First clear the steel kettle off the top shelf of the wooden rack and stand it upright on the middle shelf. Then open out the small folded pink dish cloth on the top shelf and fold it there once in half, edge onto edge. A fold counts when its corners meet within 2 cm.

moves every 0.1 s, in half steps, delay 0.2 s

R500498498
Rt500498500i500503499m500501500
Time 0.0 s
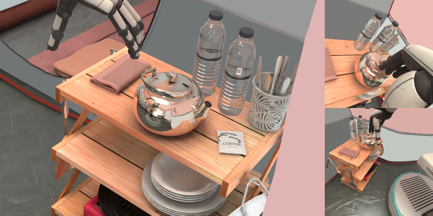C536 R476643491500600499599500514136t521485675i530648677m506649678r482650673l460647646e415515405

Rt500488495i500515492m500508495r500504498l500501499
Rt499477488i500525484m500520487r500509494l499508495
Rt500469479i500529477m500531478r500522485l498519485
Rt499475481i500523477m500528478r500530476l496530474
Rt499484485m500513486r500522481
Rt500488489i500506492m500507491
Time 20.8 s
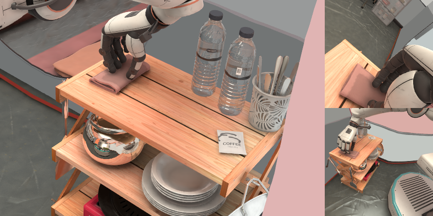C536 R490687536501600509417495556028t521541676i530591678m506591678r482593673l461596655e460584443

R477500479500504502500
R483496483500502502500
R490486490
R492476498
R488472505
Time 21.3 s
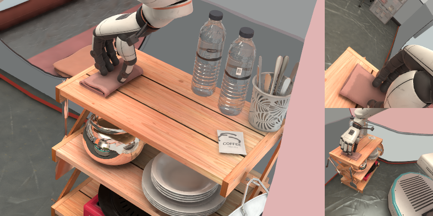C536 R486686532500600508419495559030t522541676i530592678m506592678r482593673l461596655e458573441

R484478509t499500500i500499500
R481488511
R484496509
R490498506
hold
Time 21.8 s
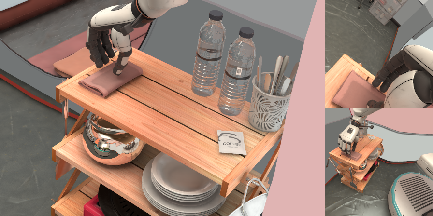C536 R482682535500600508419495559030t522541676i530592678m506592678r482593673l461596655e456571442

hold
R500510498502502500500t500498500i500502500m500502500r500502500l500502500
R498522498t500494500i500506500m500506500r500507500l500506500
R498524498i500506500
R500516500
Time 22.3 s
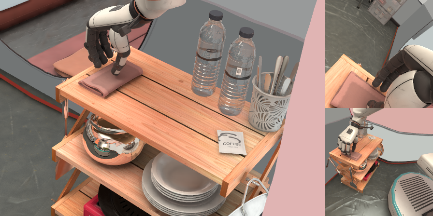C536 R482685535500600509420495559034t521539676i530594678m506594678r482595673l461598655e456572442

R500508500r500501500
Rt500498501
R498502498t499497501
hold
Rt499501500i500496500m500497500r500497500l500497500
R502502494500500502500t499504500i500494500m500494500r500495500l500495500
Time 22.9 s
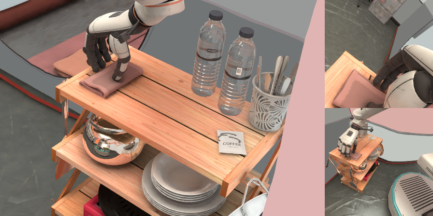C536 R482687535501600509420495559041t522536677i530598678m506598678r482599673l461602655e456573443

R506502492502500502500i500494500r500495500
R508502492t500504500i500494500m500494500r500495500l500494500
R506500492504500504500t499503501r500495500
R506500492507500512500
R506498492513498519500t500503499i500496499m500498499r500493500l500493500
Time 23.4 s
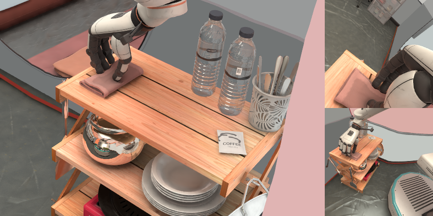C536 R483687534499599510420493559026t522543676i530590678m506591678r482592673l461594655e457574442

R506498490517498523500t500509497i500492498m500495498r500492500l500492500
R504498492517498521500m500495499r500493500l500493500
R504498494511498513500t500504499i500496499m500497500
Rt500499501i500500501
R498498500500500502500t500497501m500501500r500499500l501499500
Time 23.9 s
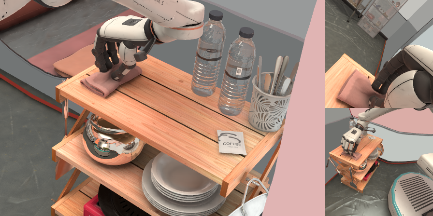C536 R484686533483596522421474556011t522551674i530582677m506585677r482583673l460586655e463581439

Rt500497501r500499500l501498500
Rm500499500r500498500
Rt499497501
Rm500499501
R500498496t500501500i500498499m500499500r500499500l500499500
R502496496498500498500t500507499i500496499m500498500
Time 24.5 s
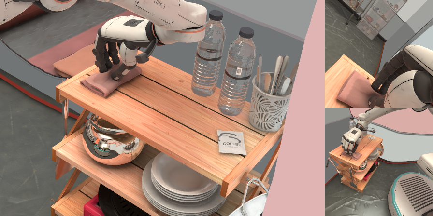C536 R484686534483596522422473556014t522548675i530583678m506585677r482580673l461583655e463582439

R504496494496500496500t501511497i500493498m500496499r500499500
R504494496496500496500t501510497l500499500
R504494496496500494500t501508498i500495499m500496499r500498500l500498500
R502494496496502492500
R502494496496502494500r500498500
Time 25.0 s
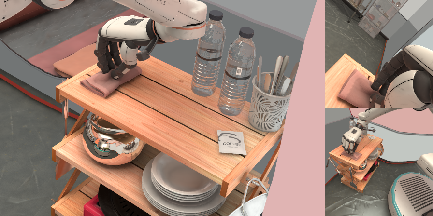C536 R485685532486597519421477557003t522556674i530580677m506581677r482579673l461582655e463580439

R500494498498500496500t501507498i499494498m500498500r500498500l500498500
R500496498i499493498
Rt501508498r500498500
Rm500498500l500499500
Ri500493498l500499500
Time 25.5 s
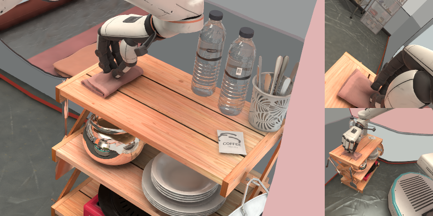C536 R486685532489598517421481558001t522556675i529579678m506578677r482576673l461579655e462577439

R498494500498500496500t501509497i500492497m500498499r500499500l500498500
R498488498496500492500r500499500
R500478496497502488500m500498499
R504470490499502486500i499492498r500499500
R517468483503500488500
R529474473508500494500
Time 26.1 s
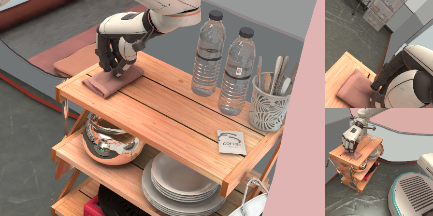C536 R487682531496599515420487559000t522556675i530579678m506577676r482575673l461577655e459570438

R538484468510500498500t501510497i500492497l500499500
R538494468510498500500
R538508466508498500500
R536516468508498500500i499491497r500499500
R529518473
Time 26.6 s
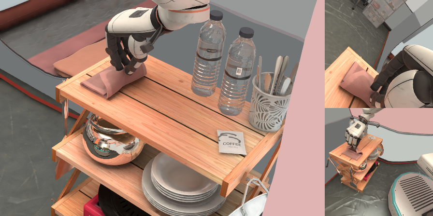C536 R496678525500597523419486557000t522556675i530579678m506576676r482574673l461576655e463566432

R525520479502500500500
R519520485502500500500
R515518487502500500500
R510510490
hold
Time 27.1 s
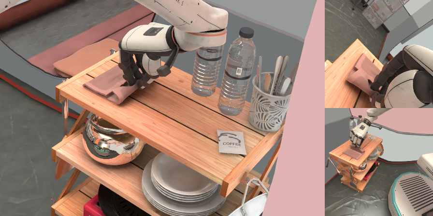C536 R503684519499596527419483556000t522556675i530579678m505576676r482573673l461576655e468571430

hold
hold
hold
R500496498t500508498i499493498r500502500l500501500
R502496496t500501500i500498499m500503501r500506500l500506500
R504496494t499495501i500503499m500506501r500509500l500507500
